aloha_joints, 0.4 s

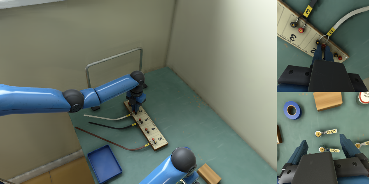R joints 8 23 102 0 -108 -2, 597 -288 94, 29 -4 -96, -10 -100 1, 94. L joints -6 52 42 0 -94 -156, 703 148 36, 0 0 -100, -30 95 0, 11. Torso joints 609. Camera 210 -399 888, 49 52 -70, 76 -64 5
[-0.108, 0.903, 0.727, 0.001, -1.633, -2.731, 0.12, 0.141, 0.400, 1.788, 0.003, -1.888, -0.042, 1.00, 0.609]

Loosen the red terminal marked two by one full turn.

[-0.096, 0.862, 0.809, 0.004, -1.672, -1.909, 0.00, 0.141, 0.399, 1.789, 0.003, -1.888, -0.043, 1.00, 0.609]
